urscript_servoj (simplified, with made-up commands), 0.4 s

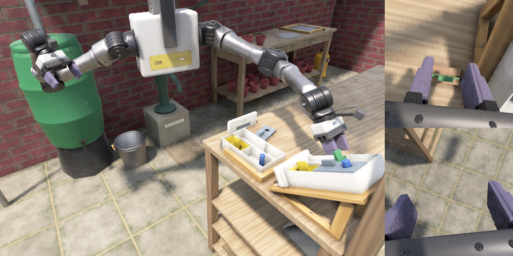R joints -34 61 76 134 -70 95 -17, 273 -447 307, 49 42 -76, 68 -73 4, 94. L joints 76 27 -72 43 -128 55 35, 805 353 115, 60 15 -79, 24 -97 0, 40. Torso joints 289. Base. Camera 1256 -259 624, -81 24 -54, 32 95 -6
right: servoj([-0.5944, 1.0577, 1.3226, 2.3391, -1.2218, 1.6499, -0.3029])
right: rq_move(0)
left: servoj([1.3204, 0.4710, -1.2602, 0.7480, -2.2272, 0.9641, 0.6095])
left: rq_move(147)
set_torso([0.289])
set_base([0.000, 0.000, 0.0000])

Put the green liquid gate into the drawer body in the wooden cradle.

left: servoj([1.3122, 0.4707, -1.2637, 0.7515, -2.2353, 0.9574, 0.6194])
